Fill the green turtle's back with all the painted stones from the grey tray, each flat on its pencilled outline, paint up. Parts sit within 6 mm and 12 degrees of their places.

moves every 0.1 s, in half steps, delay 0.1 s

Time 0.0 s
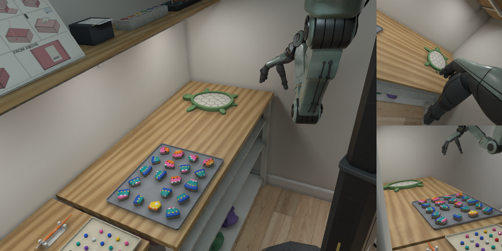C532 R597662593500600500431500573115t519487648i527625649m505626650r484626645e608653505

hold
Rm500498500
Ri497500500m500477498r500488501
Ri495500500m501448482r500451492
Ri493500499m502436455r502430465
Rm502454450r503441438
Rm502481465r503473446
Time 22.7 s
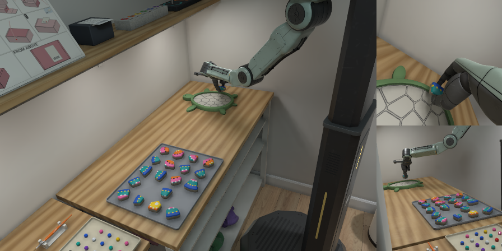C532 R539703680514597522555474579018t520530648i520579650m508554576r486551567e564638571

hold
R498510498500500502500
R496520498500502502500
R496524500
R496524500
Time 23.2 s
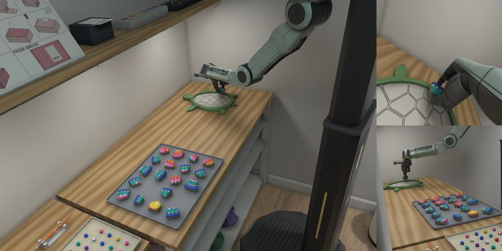C532 R538707680514597522556474579017t520530648i520579650m508554576r486551567e563636572

R498522498
R498514500500500502500
R500510500
R502508500
hold
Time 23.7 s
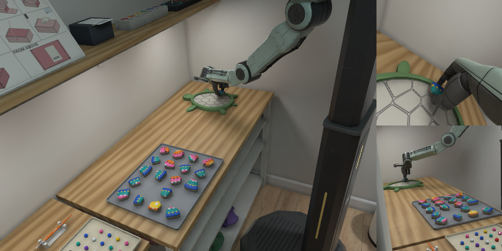C532 R538711680513597521556475579017t520530648i520579650m508554576r486551567e562635574

hold
hold
R500502498t501508498i501492498
R500502500t499500500i500499500
R500500502t500499500i500501500
R502498502
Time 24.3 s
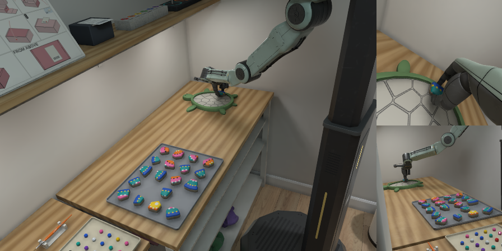C532 R538711680513597521556475579019t520528648i520580650m508554576r486551567e562634574

R502492502t501500500i500501500
R502484502t501499500i500501500
R502470500t500495500i499507500m500499504r500499503
R500460496t499492500i499510500m500498508r500499506
R494464482498492500500t499490500i500511500m500498509r500499506
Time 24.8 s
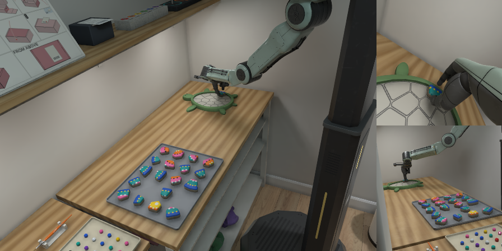C532 R538706680513597521556475579025t520525648i520585650m508553578r486551569e564637572

R490474463496484500500t499489500i500511500m500500507r500499507
R489482449494478503500i500508500m500500506r500499506
R488488443494474503500t500496500r500499505
R490492437494470503500r500499503
R487494427492464503500
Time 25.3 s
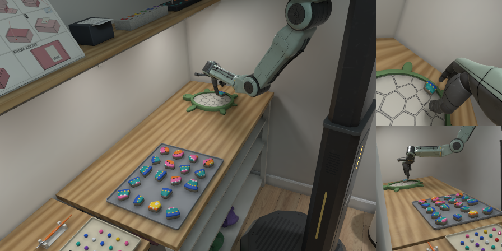C532 R535700668508598519541479589042t519513649i519598650m508552589r487549579e573650556

R484496417492460503500
R481498407490456503500
R479500392490448501500
R476500380488442501500
R474502376488440499500
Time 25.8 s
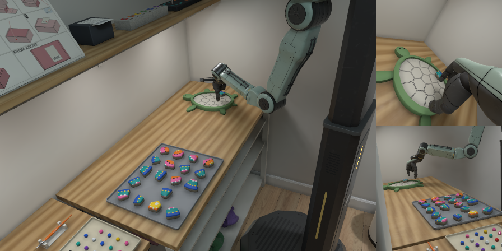C532 R530699642500599513499487599043t520513649i519598650m508552589r487548580e588660534

R472502376490440499500
R472502376490440499500
R472504376490440497500
R472504376492440497500
R472506374492440497500
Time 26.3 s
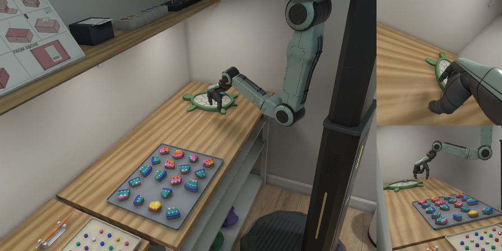C532 R523699607498600504445495584043t520513649i519598650m508552589r487548580e600662517

R474506374494440497500
R472508374494440497500
R472508374494440497500
R472508374496438498500
R472510374496440498500
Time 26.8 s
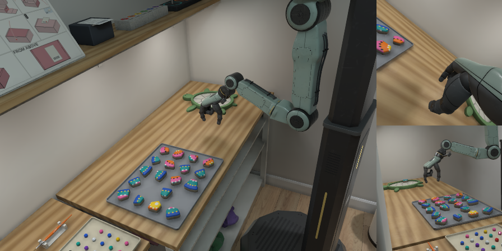C532 R515700572501600501409500541043t520513649i519598650m508552589r487548580e609662509

R472510374496440498500
R472510374496440500500
R471512372496440500500
R471512372496440500500
R471512372496440500500
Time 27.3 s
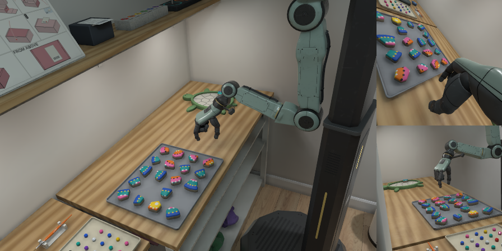C532 R508703538501600501401502485043t520513649i519598650m508552589r487548580e612662511

R472510374496440502500
R474506380496442502500
R478504396496450502500
R480506418494460503500
R486514439494470501500
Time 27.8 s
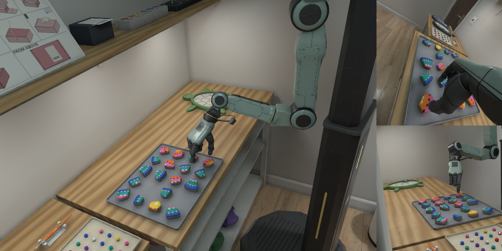C532 R501704506499600501422500438043t520513649i519598650m508552589r487548580e605662515

R492516459496482500500
R496512480498492500500
hold
hold
hold
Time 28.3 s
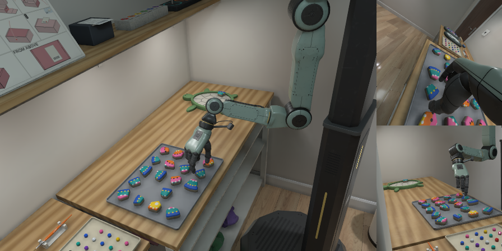C532 R500707499499600499430499429043t520513649i519598650m508552589r487548580e603662515

hold
R498514500t500504500i500498500
R498530500498502500500t500506500i500495500
R500534500
R500532500t500504500i500495500
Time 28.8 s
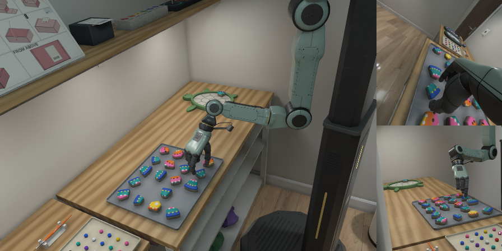C532 R500711499499600498429498429037t519517649i519595650m508552589r487548580e603662515

R500522500t500504500i500494500
R500512500i500494500
R500504500t500503500i500494500
Rt500504500i500494500
Ri500494500
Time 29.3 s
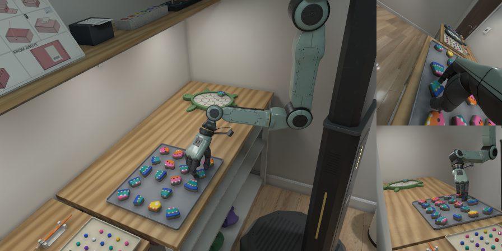C532 R500715499499600498429498430028t519522649i520587650m508552589r487548580e604662515

Rt500501500i500496499
Rt501507499i501491498m500500498r500500498
Rt501514498i502486497m500500496r500500496
Rt501516497i502485497
R500494500t501517497i502484496m500500496r500500496
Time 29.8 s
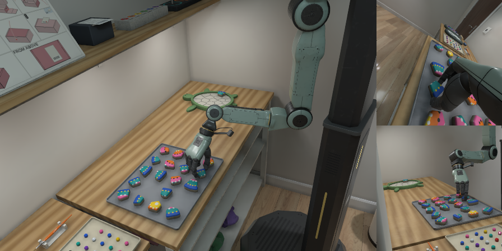C532 R500715499499600498429498430026t519523649i520584650m508552586r487548577e604662515

R500486500m500500496r500500497
R500472500m500500496r500500497
R500460502m500500496r500501497
R503458514500508498500
R507462529500518498500m500500496r500501497
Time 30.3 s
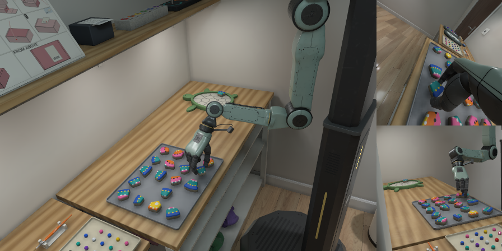C532 R500708499498600498428498430025t519523649i520584650m508552580r487549572e604662515

R513472549502528498500
R516480565502538498500m500501498r500501497
R520488582502550498500
R524494596502558498500m500502499r500501498
R526494602502562496500
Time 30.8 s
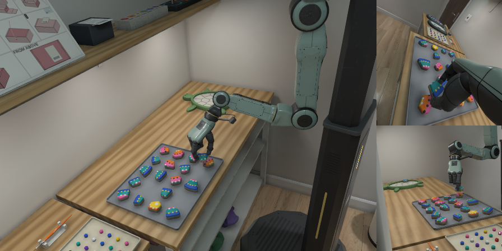C532 R504702517500600499408500460026t519523649i520584650m508553577r487550568e612662513

R526494604504562496500
R524494604504562496500
R524494604502562496500
R524496604502562496500
R524496604502562496500
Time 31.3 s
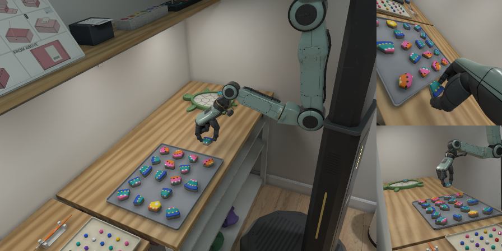C532 R511701545503600497402503518027t519523649i520584650m508554576r487551567e615661509

R524496604502562496500
R524498604502562496500
R524500606502562496500
R526500606500562496500
R526500606500562496500
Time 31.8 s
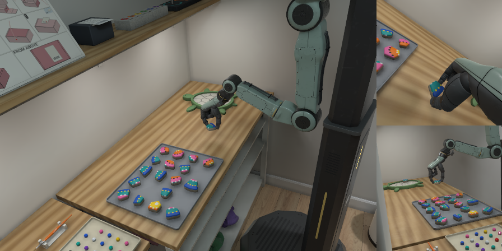C532 R518700573504600494428507569027t519523649i520584650m508554576r487551567e607662511

R524498606500562496500
R524500604500562496500
R526502606500562496500
R526502606500562498500
R526502604498562498500
